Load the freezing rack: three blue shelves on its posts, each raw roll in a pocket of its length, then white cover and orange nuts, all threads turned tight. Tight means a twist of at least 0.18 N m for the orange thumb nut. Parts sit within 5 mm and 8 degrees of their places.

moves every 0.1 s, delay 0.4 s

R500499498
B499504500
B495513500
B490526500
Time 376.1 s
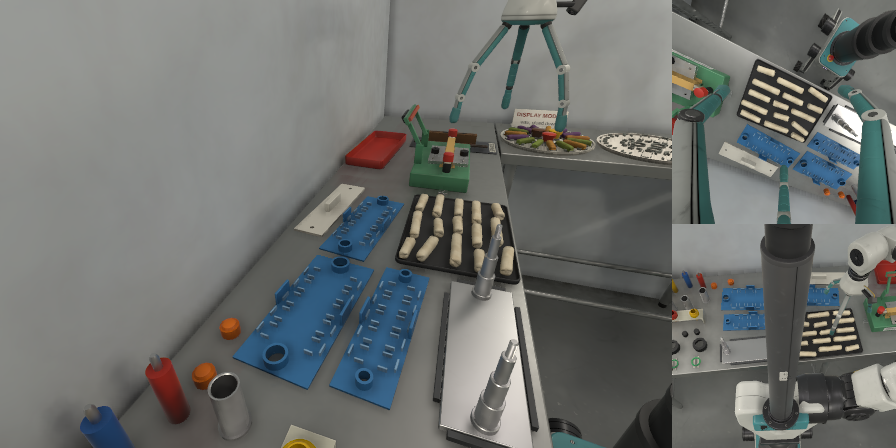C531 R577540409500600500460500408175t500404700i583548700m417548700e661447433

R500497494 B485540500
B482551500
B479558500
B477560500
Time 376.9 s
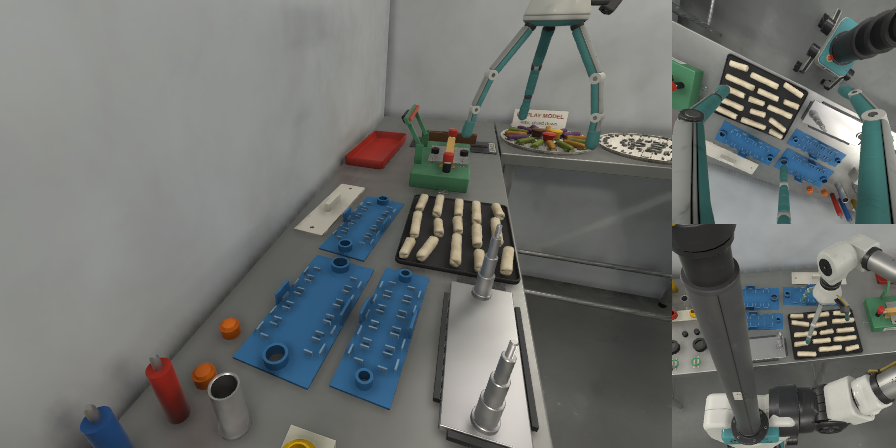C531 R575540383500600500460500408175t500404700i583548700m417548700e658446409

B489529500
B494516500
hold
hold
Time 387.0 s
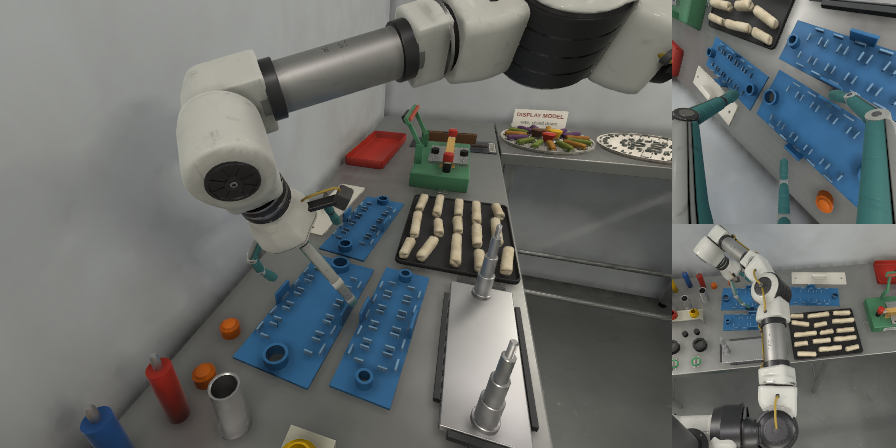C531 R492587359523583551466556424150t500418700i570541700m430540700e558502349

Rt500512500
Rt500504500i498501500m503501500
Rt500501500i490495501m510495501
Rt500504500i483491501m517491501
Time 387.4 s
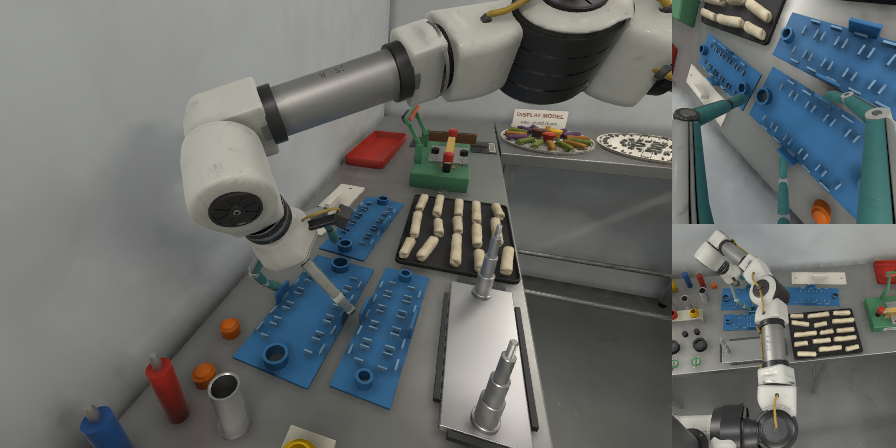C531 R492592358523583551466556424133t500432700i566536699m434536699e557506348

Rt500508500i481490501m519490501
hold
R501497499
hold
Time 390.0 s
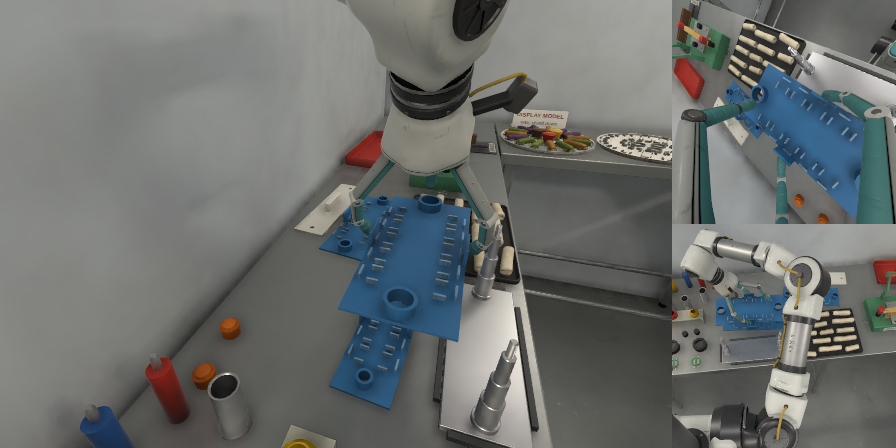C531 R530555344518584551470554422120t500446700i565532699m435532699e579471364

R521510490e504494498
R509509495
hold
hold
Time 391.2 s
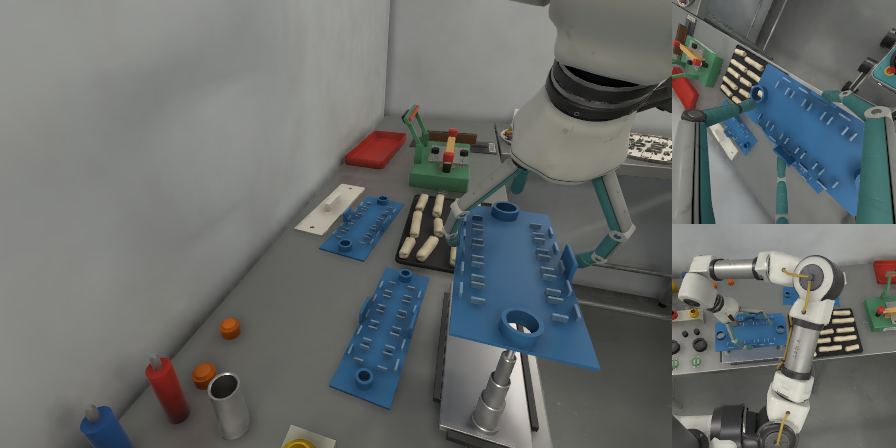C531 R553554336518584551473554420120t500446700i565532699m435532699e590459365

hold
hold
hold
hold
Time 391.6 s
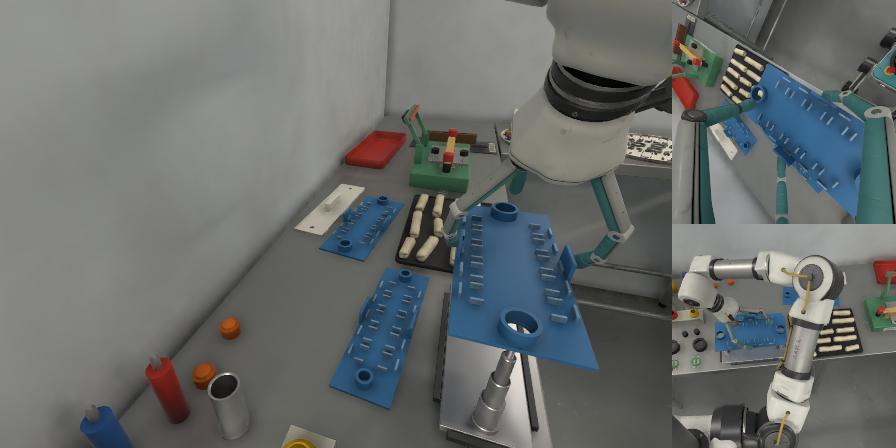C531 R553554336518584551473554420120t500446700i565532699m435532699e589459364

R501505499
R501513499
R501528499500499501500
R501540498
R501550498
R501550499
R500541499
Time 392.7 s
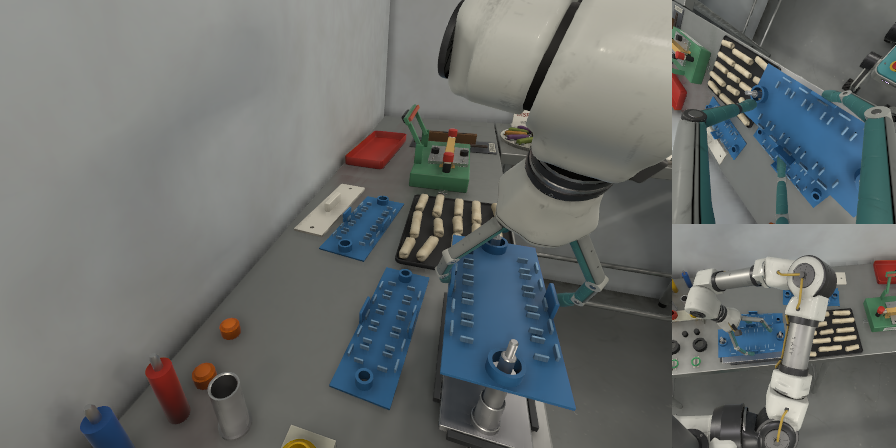C531 R553571336517584551473554420120t500446700i565532699m435532699e582467364

hold
hold
hold
hold
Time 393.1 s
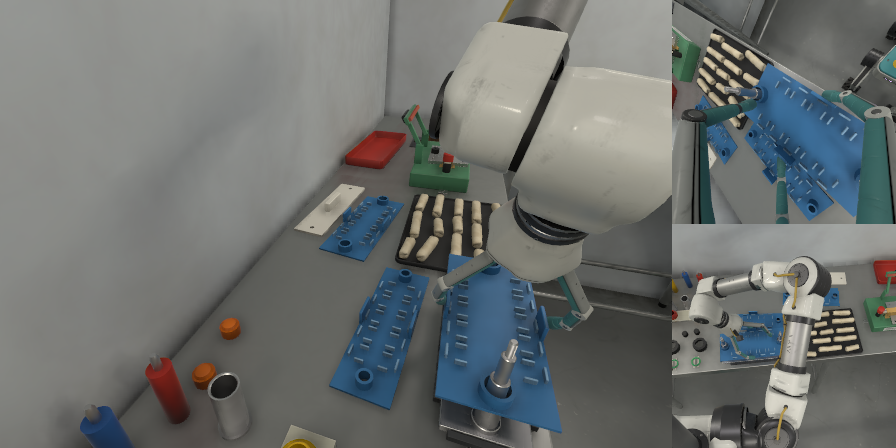C531 R553579336517584551473554420120t500446700i565532699m435532699e579471364

R500499499
R500501499499500500500
R500502499
R500504499
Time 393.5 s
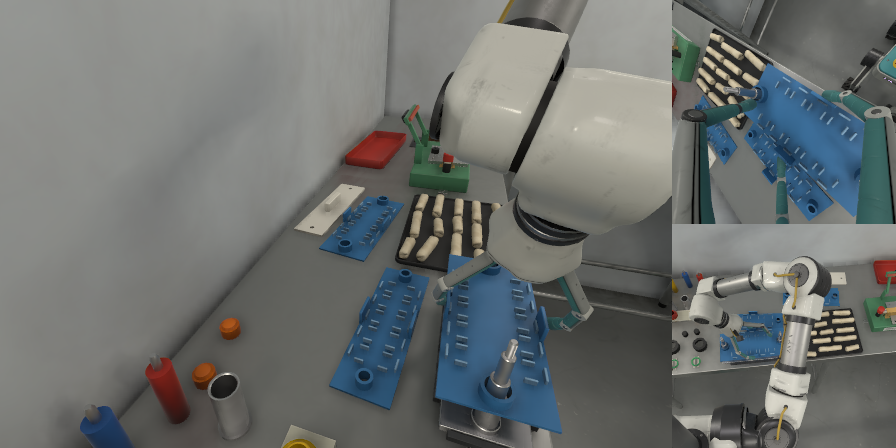C531 R553579336517584551473554420120t500446700i565532699m435532699e579471364

R500504499
R500505499
R501505499
R501505499
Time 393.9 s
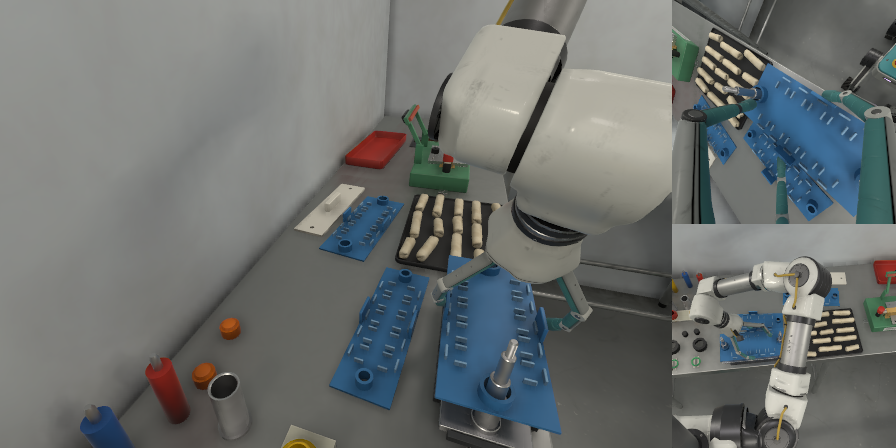C531 R553579336517585550473553420120t500446700i565532699m435532699e579471365

R501505499
R500505499
R500505499
R500505499
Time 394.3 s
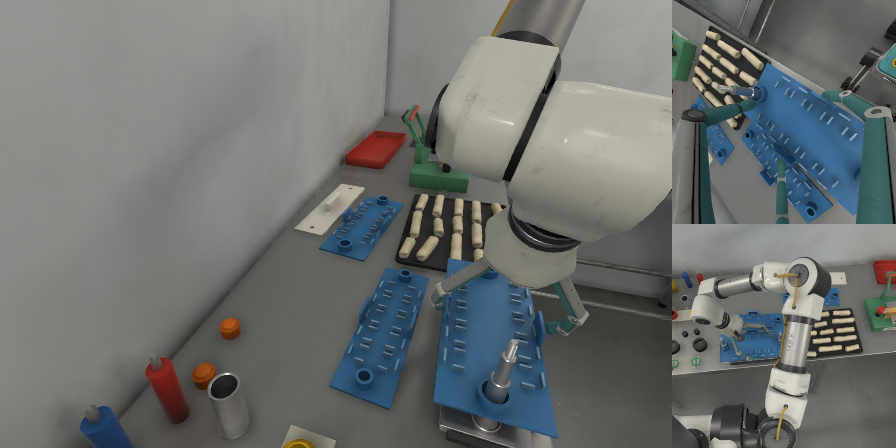C531 R552581336517585550473553420120t500446700i565532699m436532699e578472365

R501505499
R501506498
R501506498e498502500
R500506498e498502500
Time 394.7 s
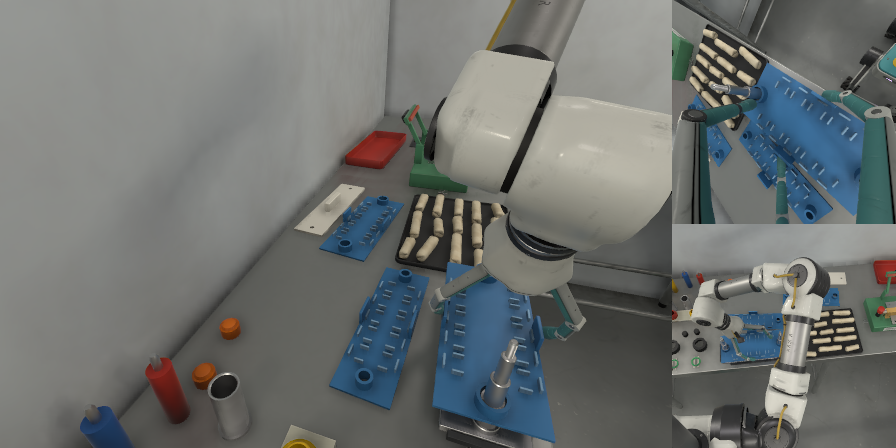C531 R552584336517585550473553420120t500446700i565532699m436532699e578474365

R500505499e499502501
R500505499e498505501
R501505499e499503502
R501505499
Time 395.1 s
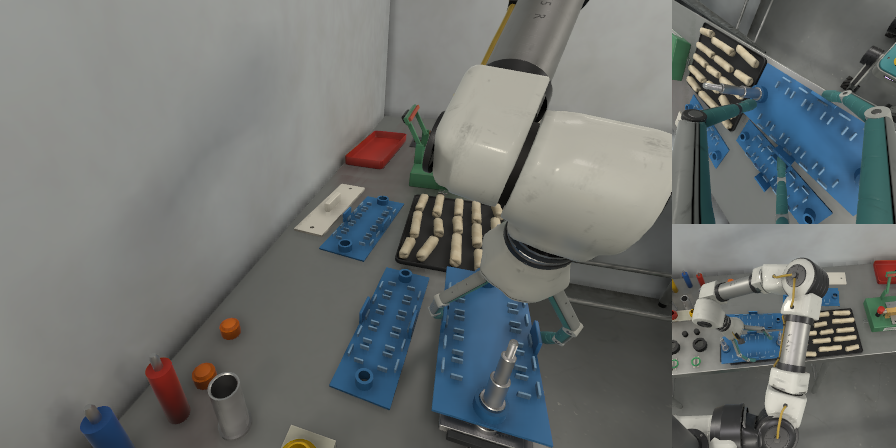C531 R553586336517585550473553420120t500446700i565532699m436532699e577475364

R501504499
hold
hold
hold
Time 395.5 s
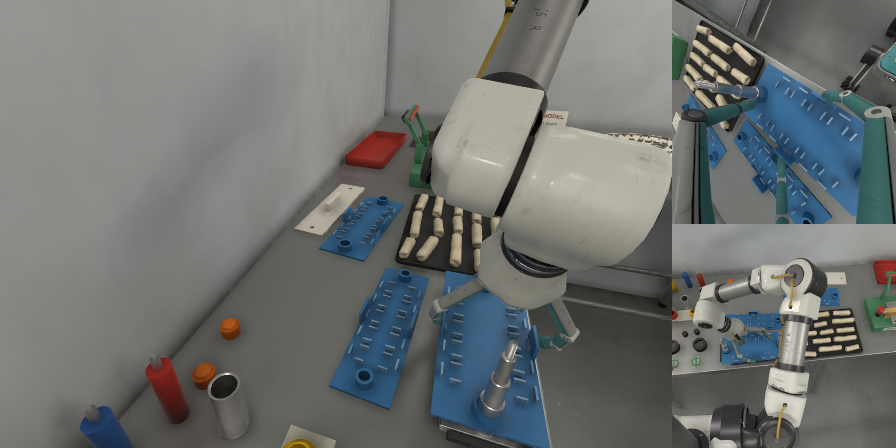C531 R552588336517585550473553420120t500446700i565532699m436532699e576476364

hold
hold
hold
R501500499
hold
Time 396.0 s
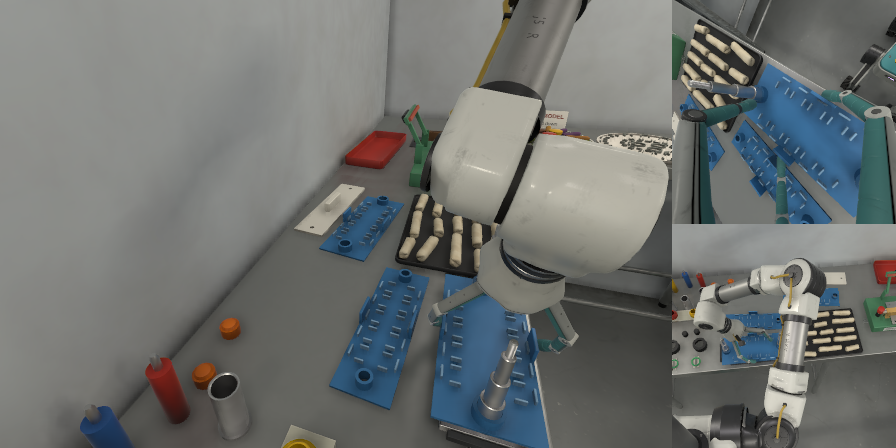C531 R553589336517585550473553420119t500446700i565532699m436531699e575476363

hold
R500499499500500500500
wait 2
Rt500498500i484497502m515497502
Rt500488501i493502502m507502502
R501500500t500477500i502507501m497507501
Rt500477499i505509500m494509500
Ri505509499m494509499
Ri503504499m496504499
Ri501501500m499501500
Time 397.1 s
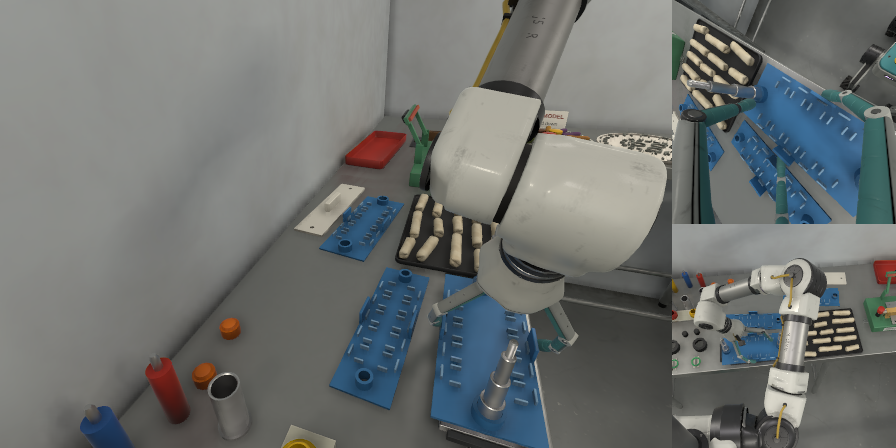C531 R552589336517585550473553419123t500442700i566532699m435531700e575476364

Ri500499500
hold
hold
R500493498
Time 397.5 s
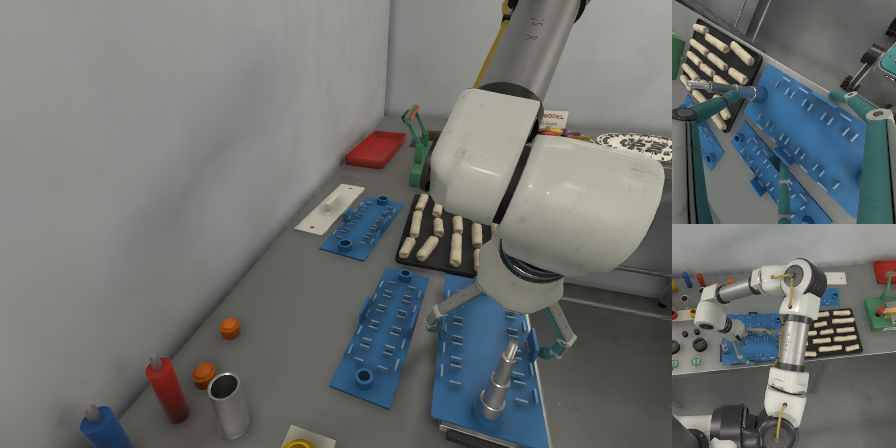C531 R553590336517585550473553419151t500419699i571542699m429541699e575477364

R500486499t500504500i497498500m502499500
R501474499499498500500t500509500i492496500m507496500
R502464501498496499500t500513500i489494500m510494500
R502459503497490498500t500513500i499500500m510494500
R503458506495486498500t500513500m510494500
R504461510494482497500t500513500m510494500
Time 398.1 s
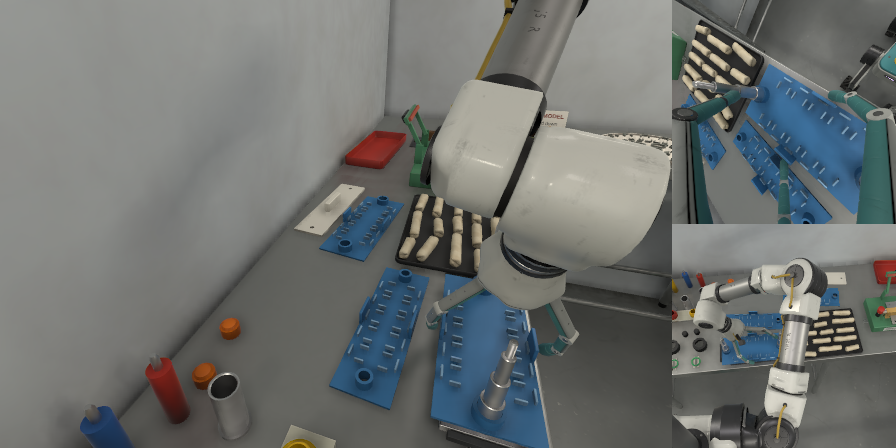C531 R552587336517585550473553419146t500422699i569540699m430540700e576476364

R504465513493480497500t500513500m510494500
R505470518493479496500t500513500m510494500
R505474522493479496500t500512500m510494500
R506479527493480496500t500512500m510494500
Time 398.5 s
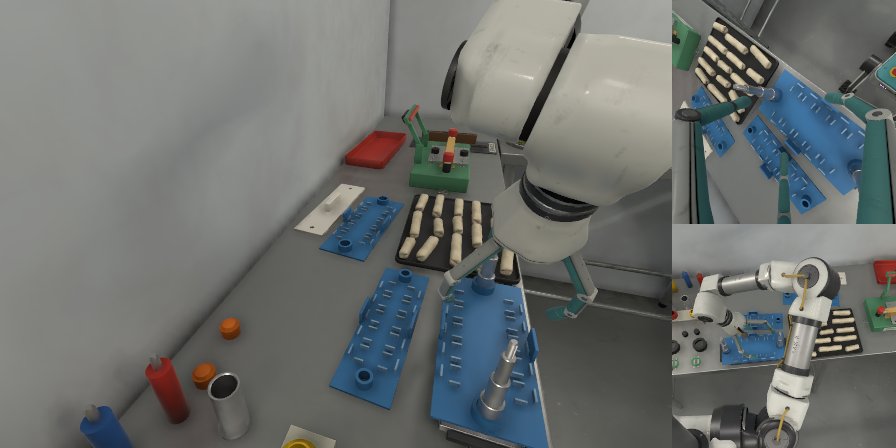C531 R553575338513587548483549415122t500440699i566538699m444533700e583469368

R507483530493480497500t500512500m510494500e549508533
R507488532493479497500t500512500m510494500e549513532
R507491533493479497500t500512500m510494500e550516531
R507494533493479496500t500504500m511494500
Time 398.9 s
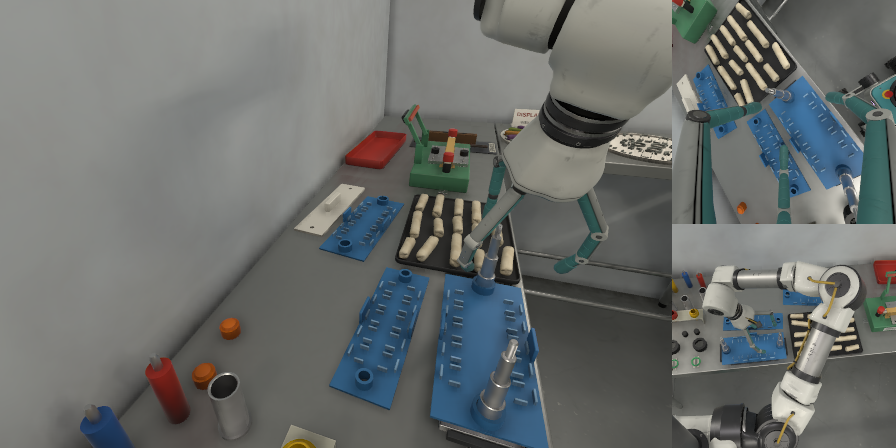C531 R554565344506590542507542410101t500457699i566539699m457525700e597466378

R506495534493479496500t500504500m510494500
R506498534493479496500t500504499i492495501m504498499
R506500535493479497500t500501500i498498500m501499500
R507502534493479497500t500500501i494496500m502499500
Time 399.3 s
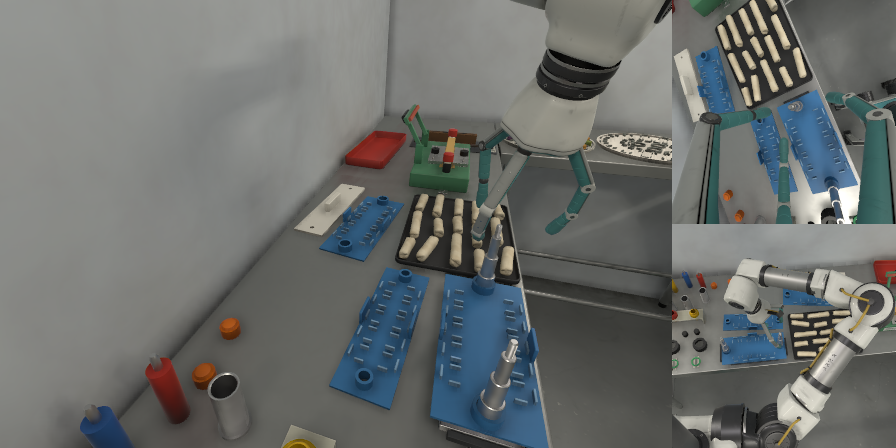C531 R555562355500594535530533411080t500472699i566539699m469517700e613470389

R507505534493479497500t500499501i493496500
R506508532493479496500i490494500m502499500
R505512531493479496500i490494500e531525511
R505516529493479496500i490494500e526522508
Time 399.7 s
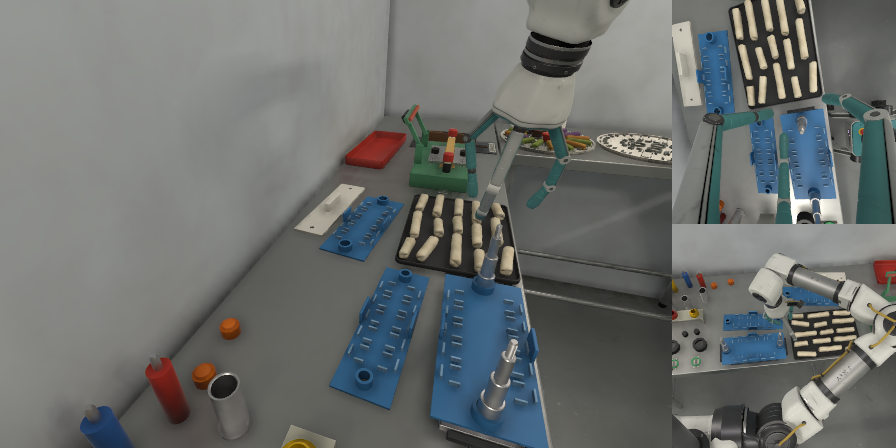C531 R557561366497596526552524418070t500475699i562536700m476514699e628478398

R505519527493479497500i490494500
R504523523493479497500i490494500
R503526520493479497500i490494500
R502530516493479497500i489494500e508527506
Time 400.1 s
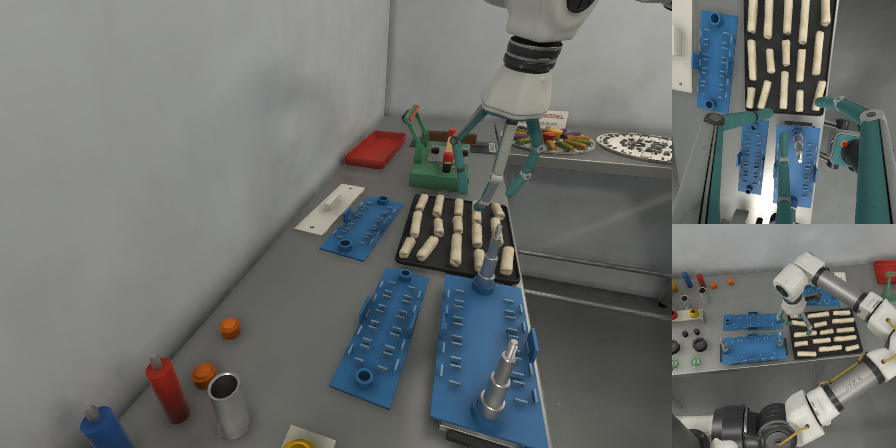C531 R558565377496599517571514431060t500474700i550529700m478513699e640487403

R502532513494480497500i489494500e503525505
R502536509495483497500i489494500
R501537506496487498500i490494500
R501532502t500505499i497498499m505497499
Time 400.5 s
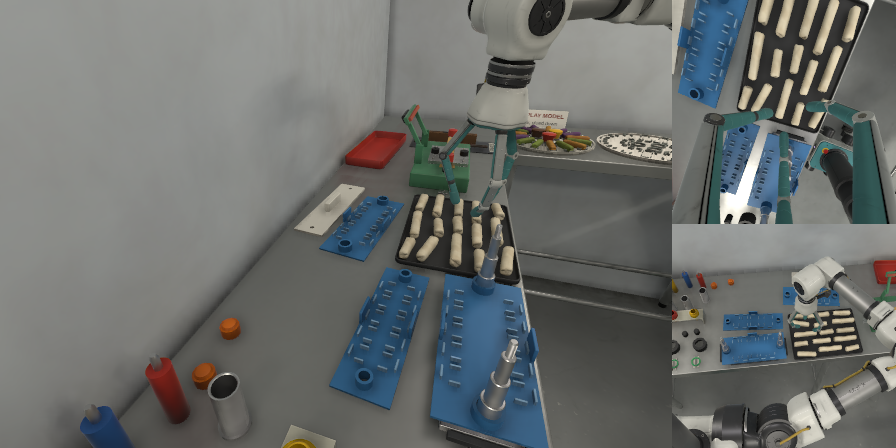C531 R559573384497600507586506450050t500474700i538521700m478513699e646494405

R500524500t500501500i499499500m499500500
R501513499t500499500i498499500m499501500
hold
hold
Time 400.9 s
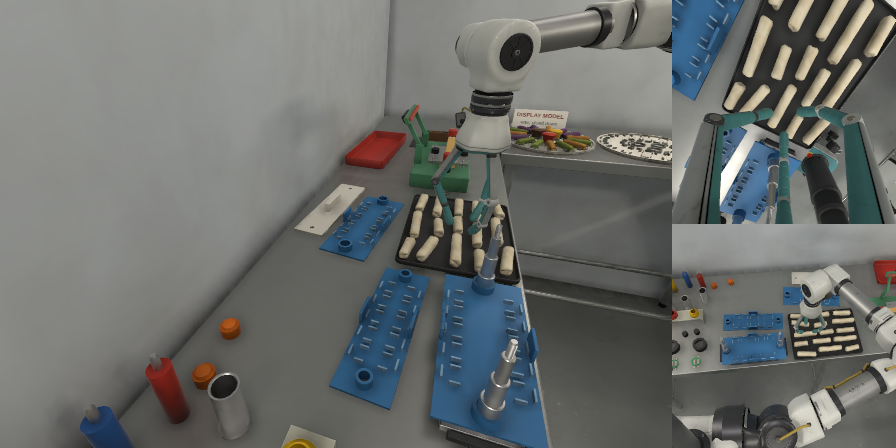C531 R560585387500600500594500467040t500474700i524514700m478512699e646501407

hold
R500506499
R500514499
R500521499
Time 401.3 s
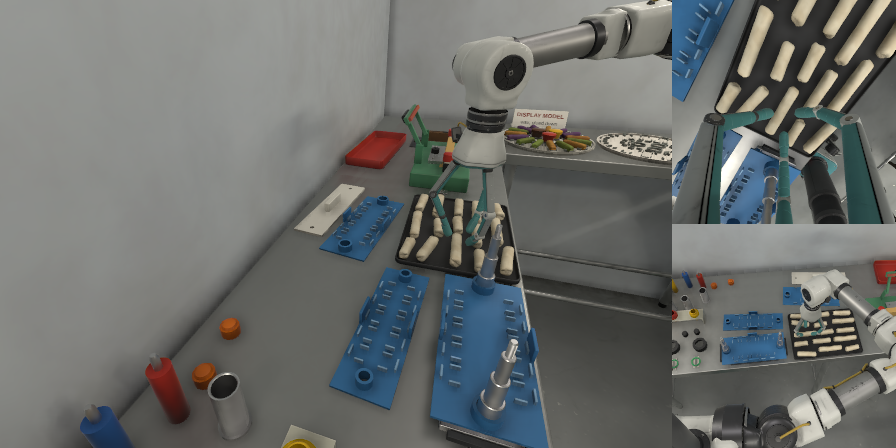C531 R560590388500600500595500468038t500475700i522513699m478513699e645503407

R500522499t500503500i498499500m502499500
R500516499t500505500i496498500m504498500
R500510498t500505500i496498500
Rt500505500i496498500m503498500
